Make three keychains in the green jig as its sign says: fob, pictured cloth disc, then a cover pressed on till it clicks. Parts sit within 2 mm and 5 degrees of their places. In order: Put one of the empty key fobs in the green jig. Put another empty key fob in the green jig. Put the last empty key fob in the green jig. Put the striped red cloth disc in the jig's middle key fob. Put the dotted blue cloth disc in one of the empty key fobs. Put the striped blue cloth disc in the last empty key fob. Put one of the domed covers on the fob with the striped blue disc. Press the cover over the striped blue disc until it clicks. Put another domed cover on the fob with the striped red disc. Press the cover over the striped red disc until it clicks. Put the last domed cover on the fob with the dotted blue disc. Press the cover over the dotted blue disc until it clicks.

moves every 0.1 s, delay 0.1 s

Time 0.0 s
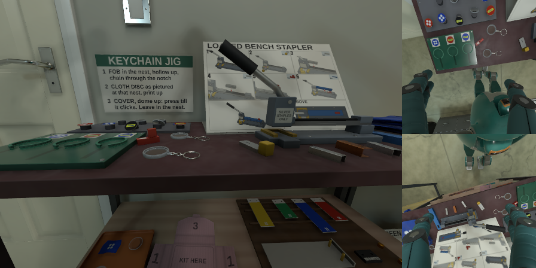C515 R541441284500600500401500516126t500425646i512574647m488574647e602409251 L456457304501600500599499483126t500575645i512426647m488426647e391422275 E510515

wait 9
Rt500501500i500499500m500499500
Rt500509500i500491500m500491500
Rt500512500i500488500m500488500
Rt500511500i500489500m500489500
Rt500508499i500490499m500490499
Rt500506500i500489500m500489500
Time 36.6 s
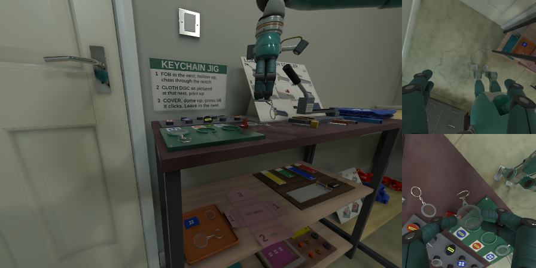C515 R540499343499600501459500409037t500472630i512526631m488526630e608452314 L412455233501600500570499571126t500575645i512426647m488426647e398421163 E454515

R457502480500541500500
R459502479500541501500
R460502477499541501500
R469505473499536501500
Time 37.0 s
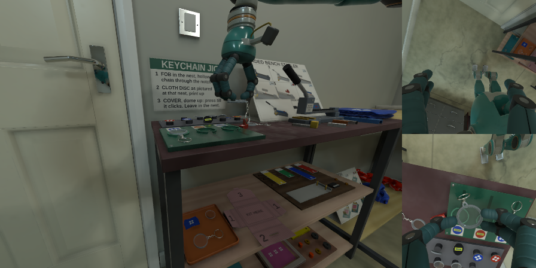C515 R521500335500600501415500448037t500472630i512526631m488526630e595446325 L412455233501600500570499571126t500575645i512426647m488426647e398421163 E454515

R484510470500527501500
R494515479500518501500
R496520498
R494523514
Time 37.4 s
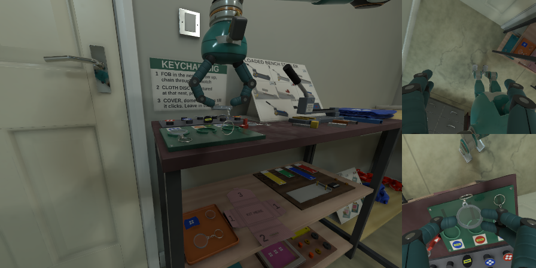C515 R513504324499600501401499486037t500472630i512526631m488526630e587443330 L412455233501600500570499571126t500575645i512426647m488426647e398421163 E454515

R492521521500500500500
R491517522
R491513521
R493510520
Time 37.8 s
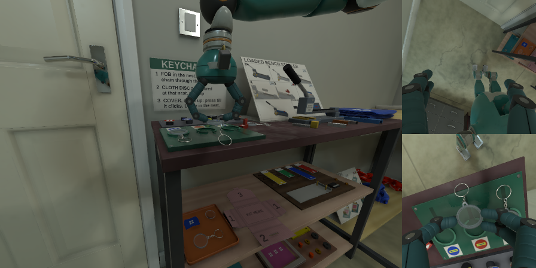C515 R509513331499600501401499488037t500472630i512526631m488526630e583444333 L412455233501600500570499571126t500575645i512426647m488426647e398421163 E454515

R493508519
R494506516e492498503
R495503512
R496501508
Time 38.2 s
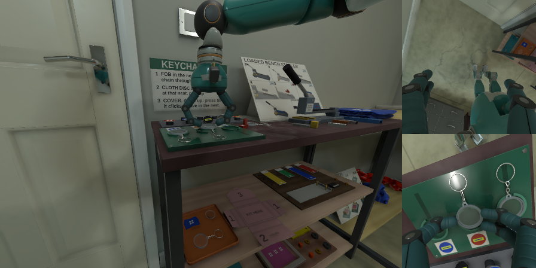C515 R506517339499600500401500488037t500472630i512526631m488526630e580445335 L412455233501600500570499571126t500575645i512426647m488426647e398421163 E454515

hold
hold
hold
hold
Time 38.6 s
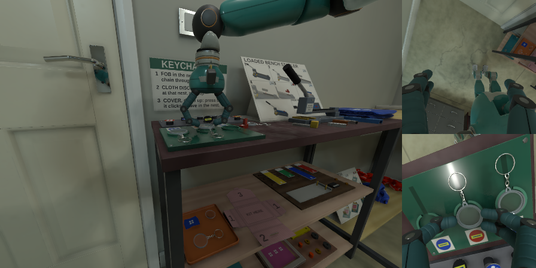C515 R505517341499600501401499488037t500472630i512526631m488526630e579444335 L412455233501600500570499571126t500575645i512426647m488426647e398421163 E454515

hold
R501503500
R502505500
R502505500
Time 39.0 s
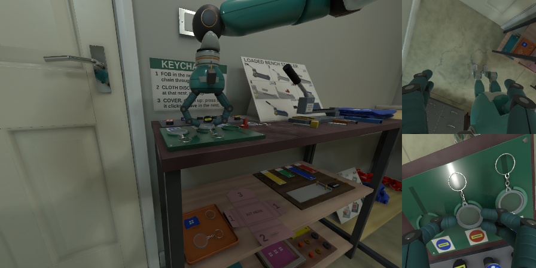C515 R505517341499600501401499488037t500472630i512526631m488526630e579444335 L412455233501600500570499571126t500575645i512426647m488426647e398421163 E454515

R500504500
hold
R500501500
hold
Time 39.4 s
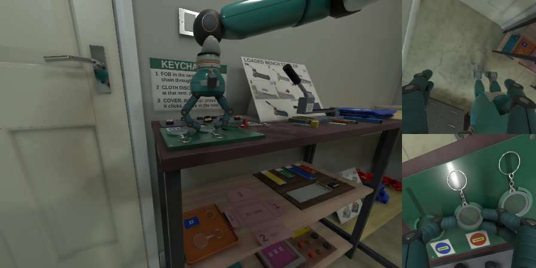C515 R506519341499600501401499488037t500472630i512526631m488526630e579445335 L412455233501600500570499571126t500575645i512426647m488426647e398421163 E454515

hold
hold
Rt500503499i500497499m500497499
Rt500500501i500499500m500499500
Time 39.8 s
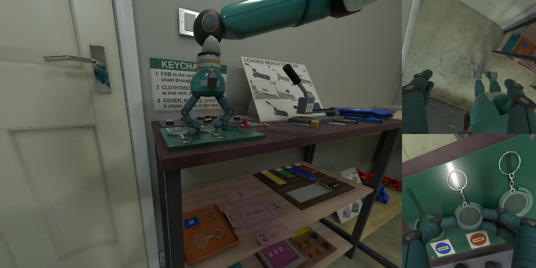C515 R506519341499600501401499488037t500472630i512526631m488526630e579445335 L412455233501600500570499571126t500575645i512426647m488426647e398421163 E454515

Rt500498500i500502500m500502500
Rt500497500i500503500m500503500
Rt500495500i500505500m500505500
Rt500495501i500505501m500505501
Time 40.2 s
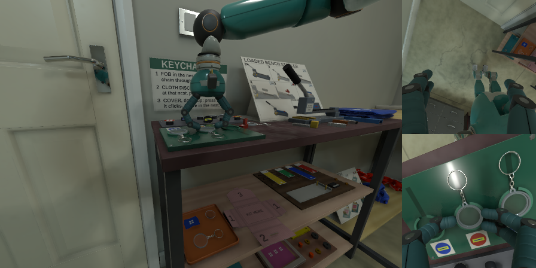C515 R506519341499600501401499488040t500471630i512528631m488528630e579445335 L412455233501600500570499571126t500575645i512426647m488426647e398421163 E454515

hold
hold
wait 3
Ri500502500
R500497500
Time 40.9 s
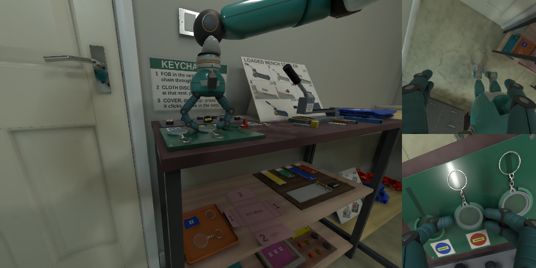C515 R506519341499600501401499488049t500466631i512532631m488532631e579445335 L412455233501600500570499571126t500575645i512426647m488426647e398421163 E454515

R500492500
R504485504500496500500i500500501
R510480510500489500500i500499500
R519481518500480500500i500499500
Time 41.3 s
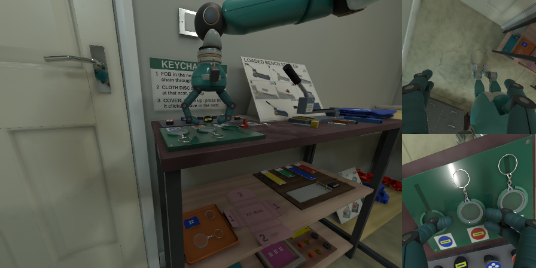C515 R507514342499600501401499484050t500466631i512533632m488532631e580444335 L412455233501600500570499571126t500575645i512426647m488426647e398421163 E454515

R528488526500471500500
R533494530500465499500
R535496532500463499500
R535497532500463500500
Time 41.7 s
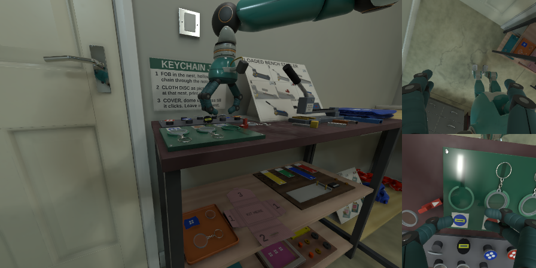C515 R519510353499600500418499443049t500466631i512533632m488532631e589445330 L412455233501600500570499571126t500575645i512426647m488426647e398421163 E454515

R535498531500463500500
R535499530501462499500
R535501529501463499500
R534505526501465500500
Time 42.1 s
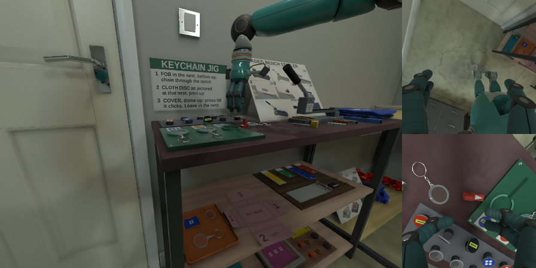C515 R534509367499600500459500409049t500466631i512533632m488532631e595446325 L412455233501600501570499571126t500575645i512426647m488426647e398421163 E454515

R531508522500469500500
R524512516500476499500
R516516511501484499500
R509515507501490500500
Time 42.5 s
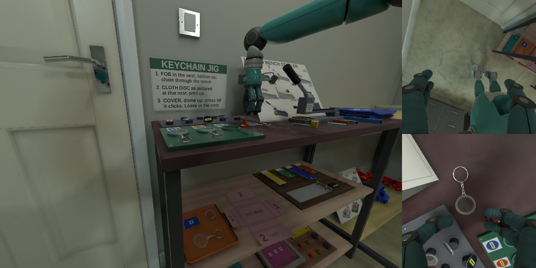C515 R546513375499600500498500400049t500466631i512533632m488532631e598447323 L412455233501600500570499571126t500575645i512426647m488426647e398421163 E454515

R504512503
R500507500
R499503499
hold
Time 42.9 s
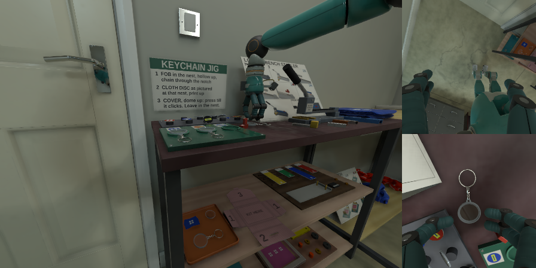C515 R547517376499600500504500400049t500466631i512533632m488532631e598447323 L412455233501600500570499571126t500575645i512426647m488426647e398421163 E454515

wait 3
R500504500
R500508500
R500510499
R500509499
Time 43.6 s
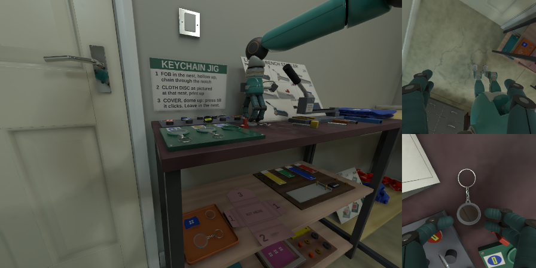C515 R547519376499600500504500400049t500466631i512533632m488532631e598447323 L412455233501600500570499571126t500575645i512426647m488426647e398421163 E454515

hold
hold
R500500500
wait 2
Rt500505499i500495499m500495499
hold
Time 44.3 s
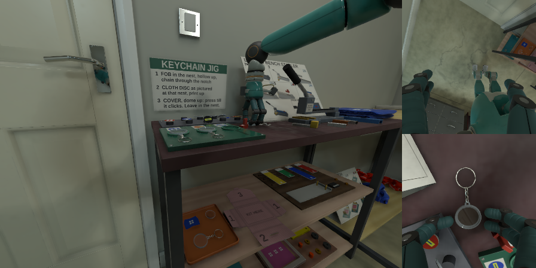C515 R547521376499600500504500400049t500466631i512533632m488532631e598447323 L412455233501600500570499571126t500575645i512426647m488426647e398421163 E454515

Rt500504499
Rt500503500i500495500m500495500
Rt500503499i500499500m500499500
Rt500506498i500497499m500497499
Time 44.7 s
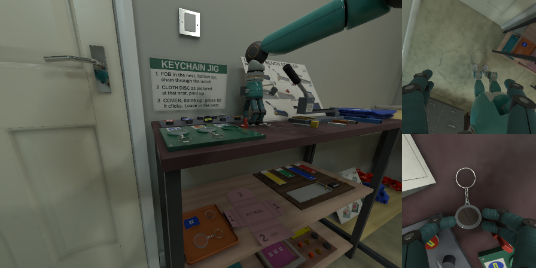C515 R547521376499600500504500400040t500471630i512528631m488527631e598447323 L412455233501600500570499571126t500575645i512426647m488426647e398421163 E454515

Rt500501499m500499499
Rt500503499i500496499m500496499
Rt500506498i500493498m500493498
Rt500508497m500493498
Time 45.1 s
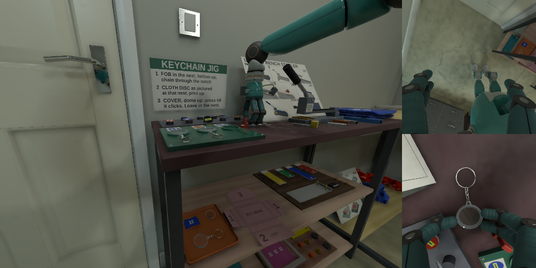C515 R547521376499600500504500400037t500472629i512526631m488526630e598447323 L412455233501600500570499571126t500575645i512426647m488426647e398421163 E454515

Ri500493498
hold
Rt500507497i500494498m500494498
hold
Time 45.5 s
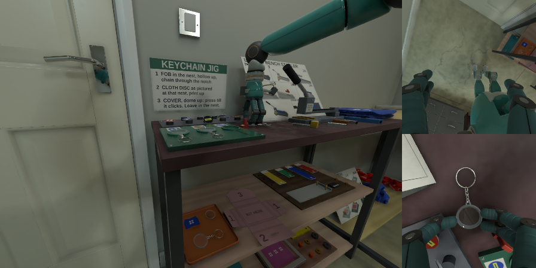C515 R547521376499600500504500400037t500472630i512526631m488526631e598447323 L412455233501600500570499571126t500575645i512426647m488426647e398421163 E454515

Rt500506497i500495498m500495498
hold
R500496500
R500490500t500505498m500495499
R500480500e504504498
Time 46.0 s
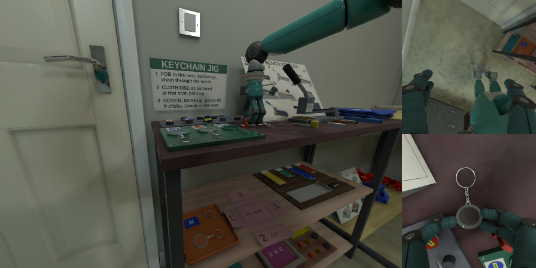C515 R547521376499600500504500400037t500472630i512526631m488526631e598447323 L412455233501600500570499571126t500575645i512426647m488426647e398421163 E454515

R500469500
R499461499500501500500
R499459497499503499500
R492462489500512500500m500496498
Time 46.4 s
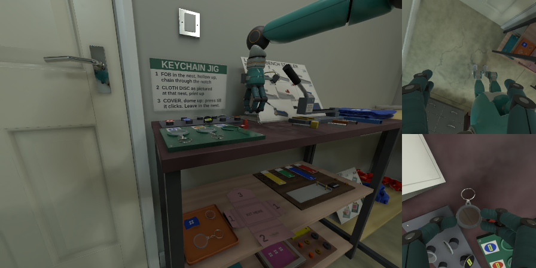C515 R547509376499600501504501400037t500472630i512526631m488526631e600448322 L412455233501600500570499571126t500575645i512426647m488426647e398421163 E454515

R483471478500526500500i500496498
R478481468500536500500
R476488463499539500500i500496499
R479495458499539500500
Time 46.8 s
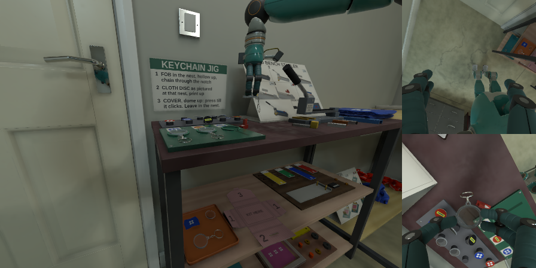C515 R541496367499600501471501404037t500472630i512526631m488526631e600447321 L412455233501600500570499571126t500575645i512426647m488426647e398421163 E454515

R482502452500539500500
R486508448500536501500e509504492
R491513448499531501500e510505491
R494517453499526501500e508504492
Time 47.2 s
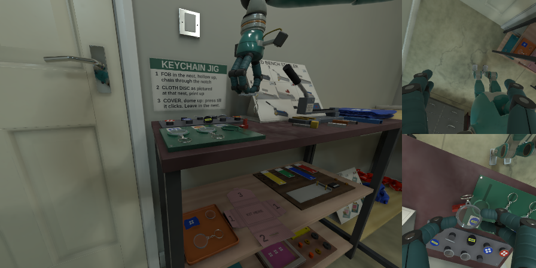C515 R534496347500600501425501434037t500472630i512526631m488526631e603447319 L412455233501600500570499571126t500575645i512426647m488426647e398421163 E454515

R494520461499522500500e506501495
R493522477499515500500
R493524498499507500500
R493523514
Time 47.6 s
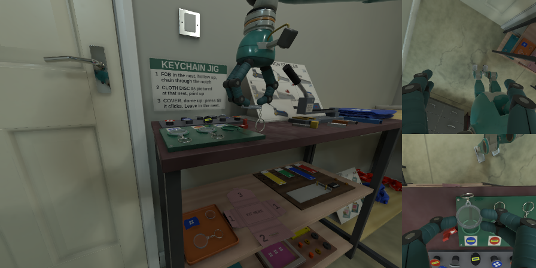C515 R531504331500600501408500461037t500472630i512526631m488526631e604448317 L412455233501600500570499571126t500575645i512426647m488426647e398421163 E454515

R492520521
R492516522
R492513521
R492510520
